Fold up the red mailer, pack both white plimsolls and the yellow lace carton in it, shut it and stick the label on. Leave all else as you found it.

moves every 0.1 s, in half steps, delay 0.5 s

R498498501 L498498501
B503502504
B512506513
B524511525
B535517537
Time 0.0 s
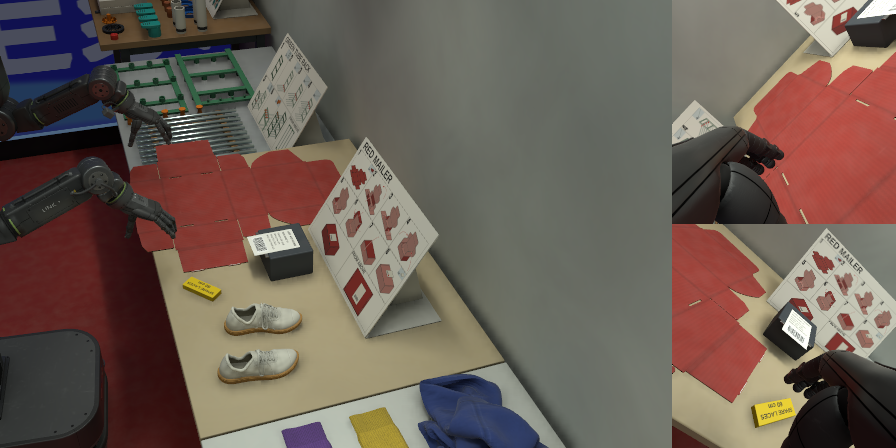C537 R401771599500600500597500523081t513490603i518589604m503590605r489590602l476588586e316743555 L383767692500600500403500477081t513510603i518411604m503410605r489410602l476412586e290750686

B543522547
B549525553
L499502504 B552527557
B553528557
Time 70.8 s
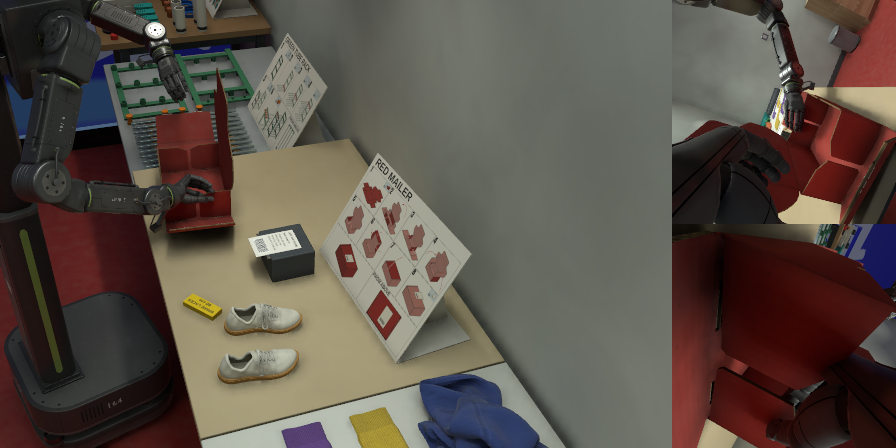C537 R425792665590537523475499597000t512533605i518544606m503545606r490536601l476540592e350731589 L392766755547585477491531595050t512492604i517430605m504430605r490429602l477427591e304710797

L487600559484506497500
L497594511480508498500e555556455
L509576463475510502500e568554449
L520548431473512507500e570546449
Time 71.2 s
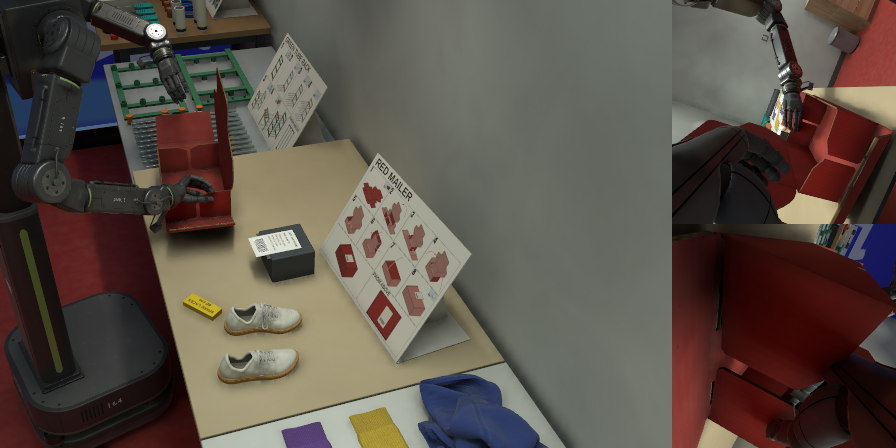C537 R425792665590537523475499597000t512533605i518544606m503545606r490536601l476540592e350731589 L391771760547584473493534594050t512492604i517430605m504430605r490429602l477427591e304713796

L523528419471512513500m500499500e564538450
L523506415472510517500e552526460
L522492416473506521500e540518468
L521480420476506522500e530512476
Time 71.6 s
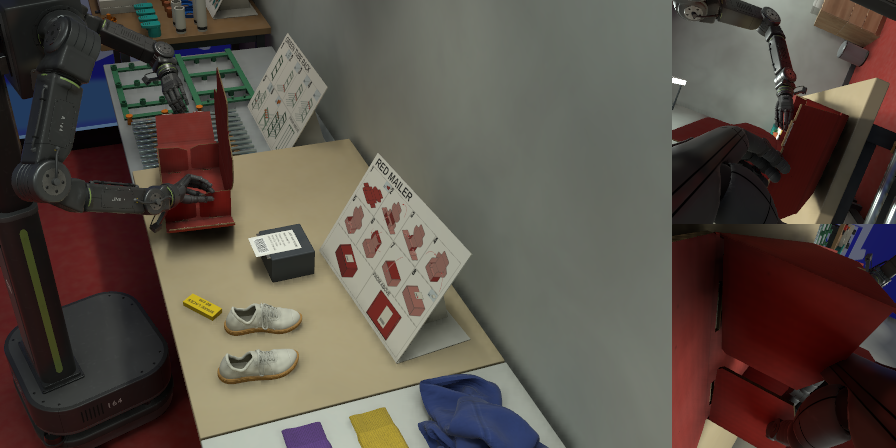C537 R425792665590537523475499597000t512533605i518544606m503545606r490535601l476540592e350731589 L390787764546579460498546589050t512492604i517430605m504430605r490429602l477427591e312723788

L520476422478504524500e524508482
L518474425482502522500
L518476423488502521500
L518482423493500519500i500499500
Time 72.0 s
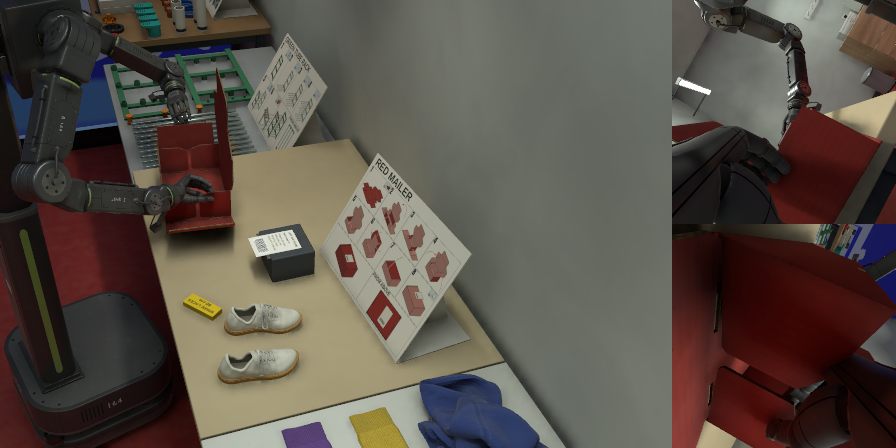C537 R425792665590537523475499597000t512533605i518544606m503545606r490535601l476540592e350731589 L393790751538574445499560580050t512492604i517430605m503429605r490429602l477427591e320728782

L517492421499500517500
L516504424510498518500
L514512431520500517500
L511518448532500515500
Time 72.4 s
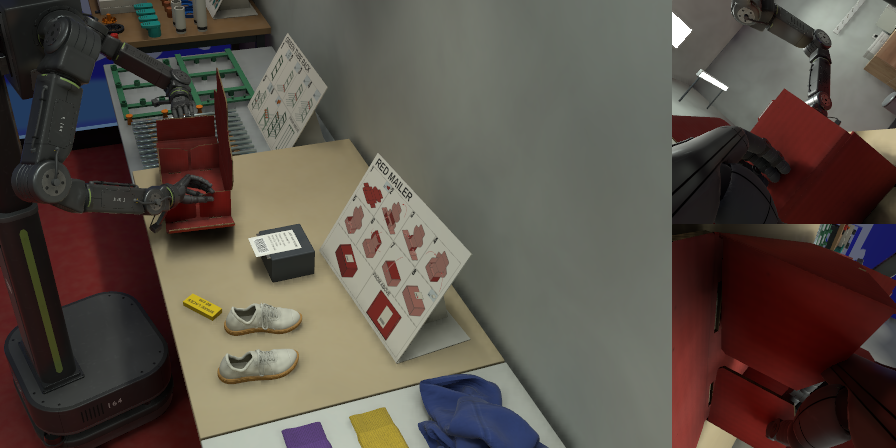C537 R425792665590537523475499597000t512533605i518544606m503545606r490535601l476540592e350731589 L397786737526571435491569572050t512492604i517430605m503429605r490429602l477427591e325730778

L507524464540500513500
L505526477543500511500m500499501
L503528484543500509500
L502528487543500509500
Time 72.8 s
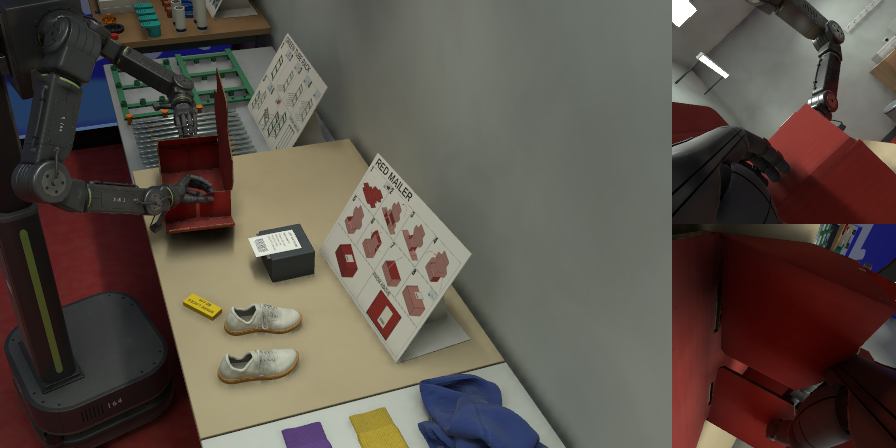C537 R425792665590536523475499597000t512533605i518544606m503545606r490535601l476540592e350731589 L399785723517575436483566573050t512492604i517430605m504430605r490429602l477427591e327731776

L503532489543500511500
L503534489543500511500i500501500m500502500
L500536494543500509500
L497534509540500508500i501502500
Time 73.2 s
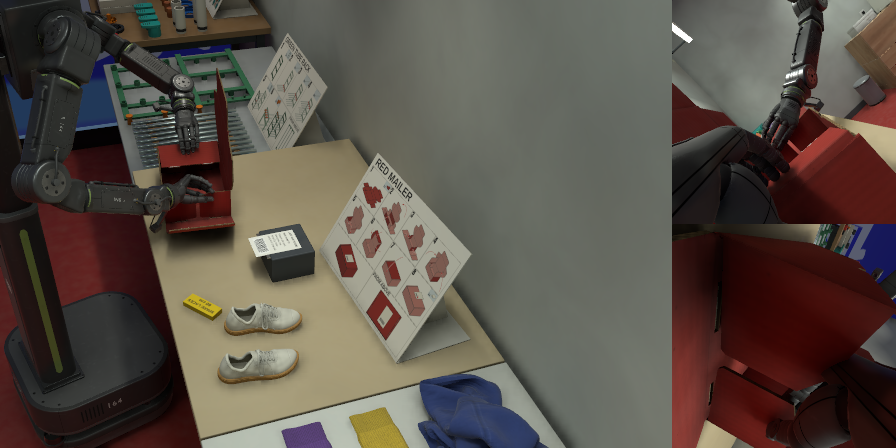C537 R425792665590536523475499597000t512533605i518544606m503545606r490535601l476540592e350731589 L401790717510590458479543588051t512492604i517429605m503428605r490429602l477427591e333727777

L493532523534500508500
L495522523523498505500
L496510514i500501501
hold
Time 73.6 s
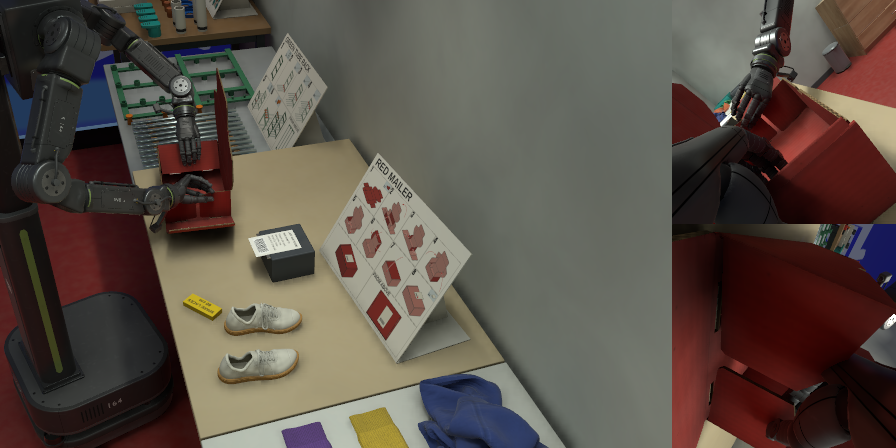C537 R425792665590536523475499597000t512533605i518544606m503545606r490535601l476540592e350731589 L401797716504599484477516596051t512493604i517429605m503429605r490429602l477427591e341720777

hold
Li499502500
Lt501493500i499500499m500499500r500507500l500506500
Lt502481500r499512501l499517501
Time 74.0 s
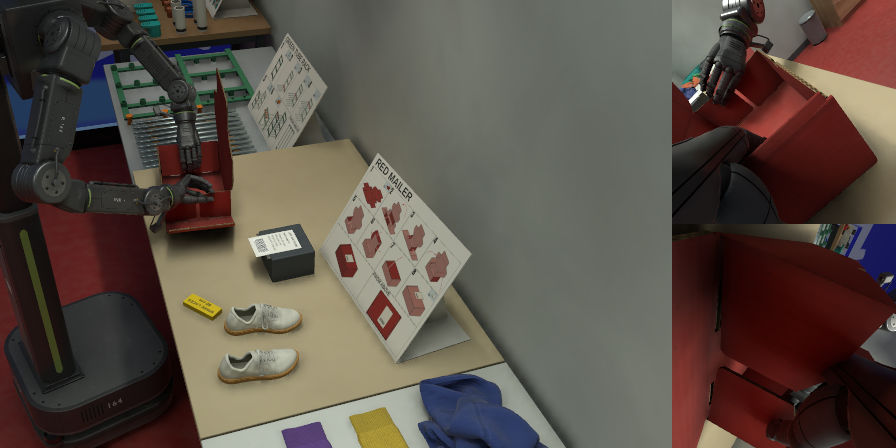C537 R425792665590536523475499597000t512533605i518544606m503545606r490535601l476540592e350731589 L400801720500600500476500597051t512492604i518429605m504429605r490429602l477427591e346717777

Lt503472498i500501500m500501500r499518496l499517501
Lt503473497i500514500m500513500r498518496l500517499
Rt499508497i500494498m500497498r500501500 Lt503481497i502509502m499511502r499518495l502516497
L500500500500500500500t504470490i501519497m500518495r500517494l503516496
Lt504465486i500518495m500518493r502516493l504515496
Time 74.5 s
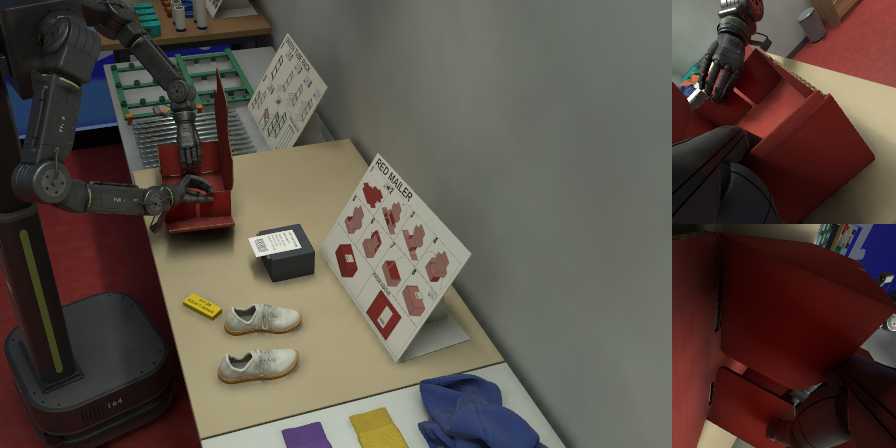C537 R425792665590536523475499597000t512533605i518544606m503545606r490535601l476540592e350731589 L400801720500600500476500597045t513486605i517428605m503428605r489431602l476434592e345716777

Lt503465486i499518495m501517493l505514495
Lt502465485i498517493m501516491r503510495
Lt501464484i498517492m501515490r502507497l503509496
Lt501464483i499517492m501515490
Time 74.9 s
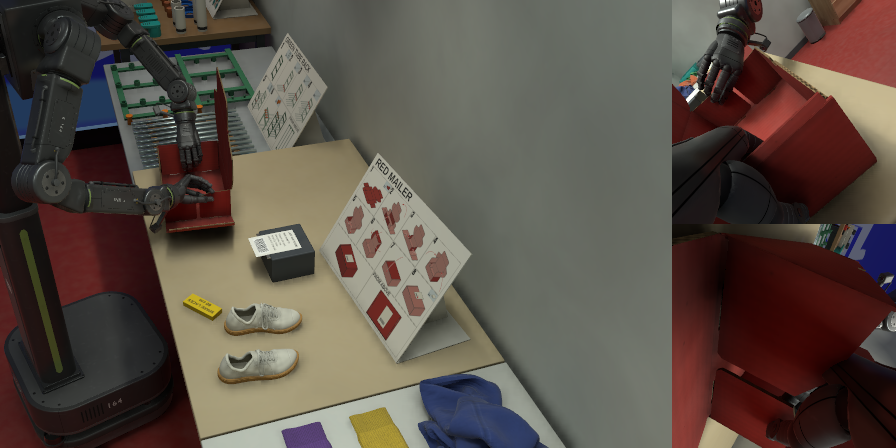C537 R425792665590536523475499597000t512533605i518544606m503545606r490536601l476540592e350731589 L400801720500600500476500597024t514474606i518438606m503438606r486443601l475446592e346716777

hold
hold
Lr501505497l503506497
Lr502506496l504507496
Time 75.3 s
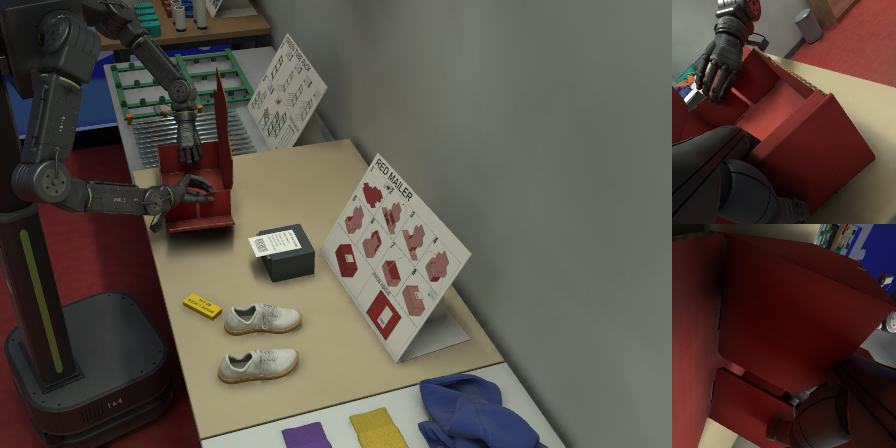C537 R425792665590536523475499597000t512533605i518544606m503545605r490535600l476540592e350731589 L400801720499600501477499597008t515472606i517452603m504452600r487452597l476454590e346716776

Lr503508495l505508495
L497504499t502463482r503508495l505508495
L498512501i493511494r503509494
L496522501m502510493
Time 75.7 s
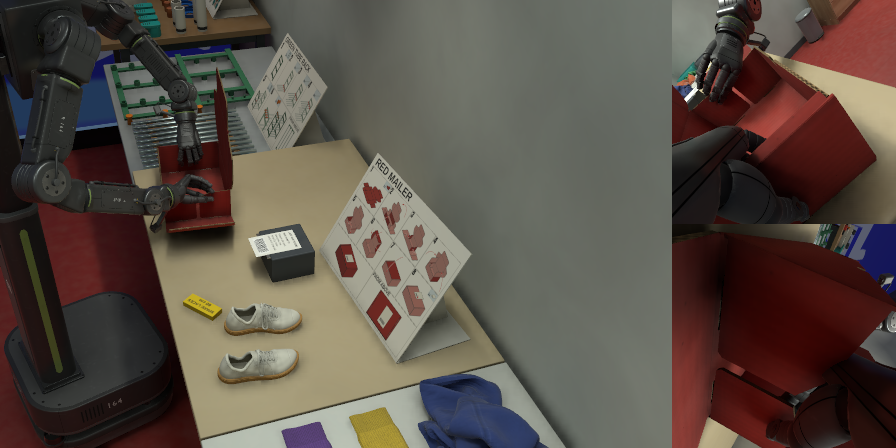C537 R425792665590536523475499597000t512533605i518544606m503545605r490535600l476540592e350731589 L400801720500600501476499597004t515473606i524456602m503455599r488455596l476457589e346716776

L497528505
L495530506
hold
L496526508
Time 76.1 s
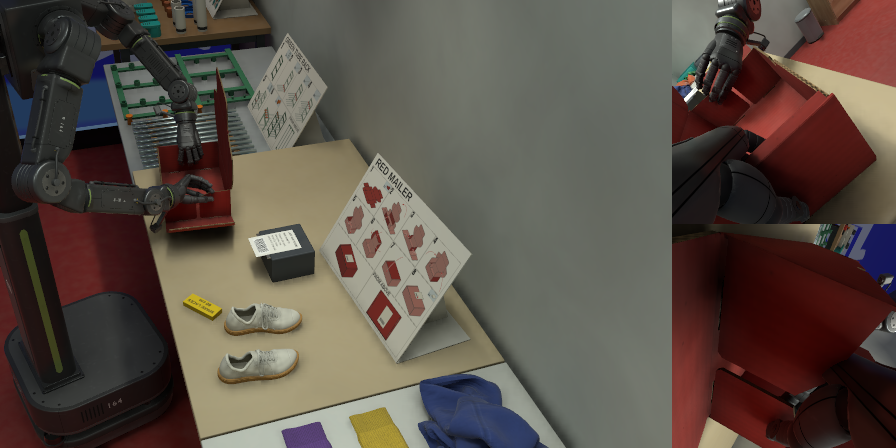C537 R425792665590536523475499597000t512533605i518544606m503545605r490536601l476540592e350731589 L400801720500600501477499597003t515473607i523457601m503457598r488457595l476459589e346716776

hold
L496526508
hold
hold
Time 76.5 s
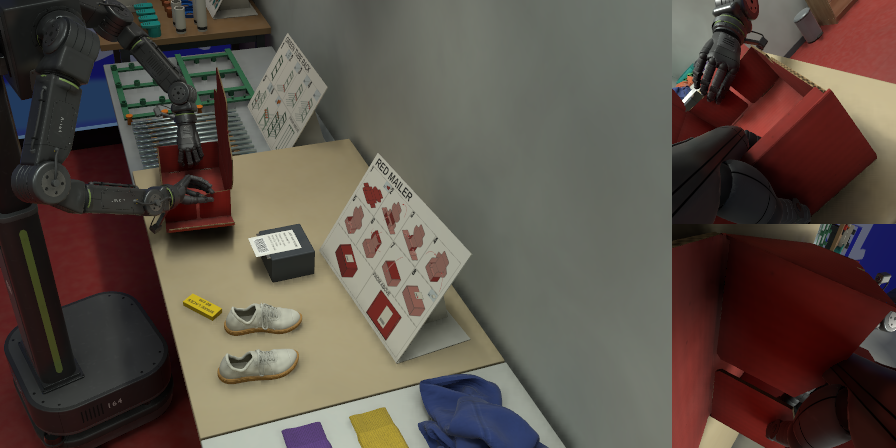C537 R425792664590536523475499597000t512533605i518544606m503545605r490536601l476540592e350732589 L400802720501600501478499597004t514475607i522460600m503459596r488459593l477461587e346718775

hold
Lt499485496i498499501m500487509r501492508l500494504
L496526508t499481495i496491505m500488509r501488509l500490505
L496524508t500480494i496493503m500490507r501489508
L495524506r501496503
Li499501499r501499501
L497526503
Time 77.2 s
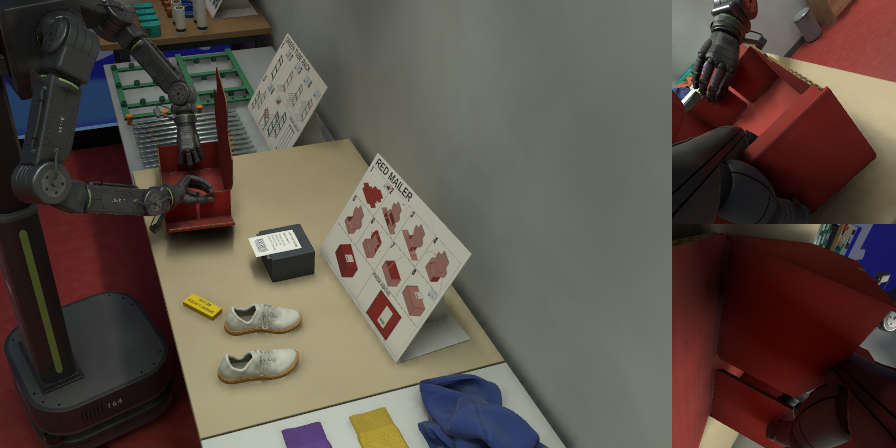C537 R425792664590536523475499597000t512533605i518544606m503545605r490536601l476540592e350732589 L400803720501600501478499597004t514475607i521459601m503458597r488458594l477460588e346718775

Lr500501500
hold
hold
L495508504t500478493i499504499m500501500r500501500
